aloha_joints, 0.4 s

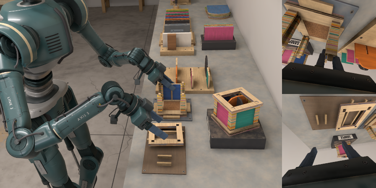R joints 30 38 -29 109 41 -71 14, 553 -197 130, 63 28 -73, -40 92 0, 82. L joints 19 23 -35 113 -4 -83 49, 518 179 72, 71 12 -69, -17 98 0, 21. Torso joints 485. Base. Camera 759 -1009 758, -27 82 -51, 96 27 -6
[0.329, 0.407, -0.609, 1.978, -0.066, -1.448, 0.849, 0.20, 0.525, 0.665, -0.502, 1.903, 0.710, -1.238, 0.237, 0.75, 0.485, 0.000, 0.000, 0.000]

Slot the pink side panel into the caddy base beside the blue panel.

[0.343, 0.404, -0.602, 1.998, -0.055, -1.479, 0.838, 0.22, 0.525, 0.665, -0.501, 1.903, 0.710, -1.238, 0.237, 0.75, 0.485, 0.000, 0.000, 0.000]
